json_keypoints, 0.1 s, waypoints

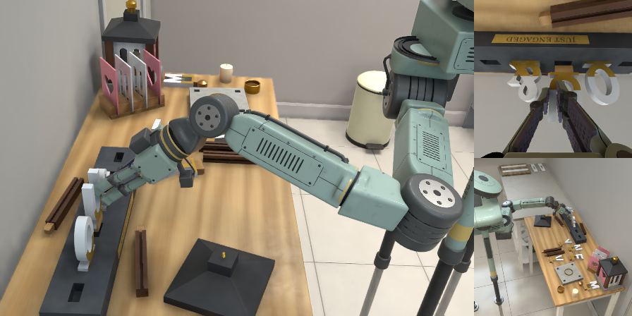R 836 210 922, 76 -3 -65, 3 100 -1, 12. Base. Camera 673 947 1489, -7 -83 -55, -100 4 7
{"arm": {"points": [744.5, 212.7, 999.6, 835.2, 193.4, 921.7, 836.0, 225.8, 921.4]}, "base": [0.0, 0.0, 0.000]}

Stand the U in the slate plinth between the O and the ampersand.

{"arm": {"points": [744.4, 213.5, 996.0, 835.1, 199.6, 918.1, 835.6, 219.6, 917.7]}, "base": [-0.3, -0.1, 0.000]}
